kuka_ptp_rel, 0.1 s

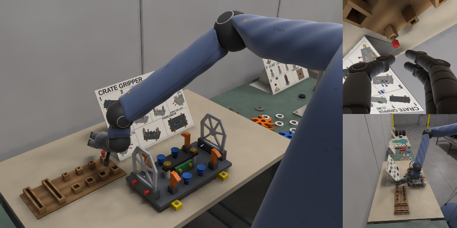R joints 84 14 -124 81 -47 -56 110, 996 -86 95, 79 -23 -57, 51 75 41, 20, tips 0 -22 177, 15 21 178, -15 21 178. Torso joints 909. Base. Camera -64 493 919, 65 -57 -50, -65 -76 1

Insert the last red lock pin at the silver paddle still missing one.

PTP_REL {A1 -0.52, A2 -0.12, A3 -0.17, A4 -0.47, A5 0.84, A6 0.09, A7 -0.43}
GRIP(20.3)
